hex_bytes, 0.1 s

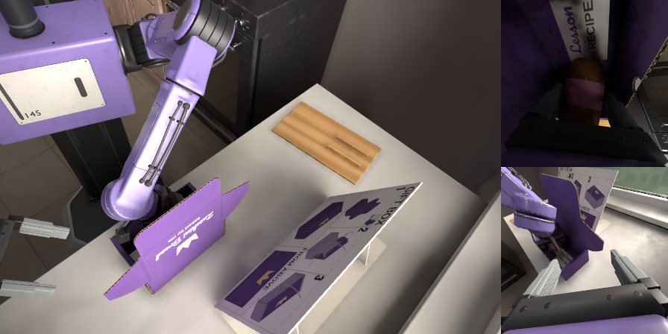R -293 606 203, 86 50 5, 10 -8 -99, 94. L -96 755 362, 42 87 25, -44 -5 90, 78. Base. Camera 828, 6 83 56, 100 -7 0

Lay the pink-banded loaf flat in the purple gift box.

8008008008008008000007FE80283F7FA7F97FE2C5800800800
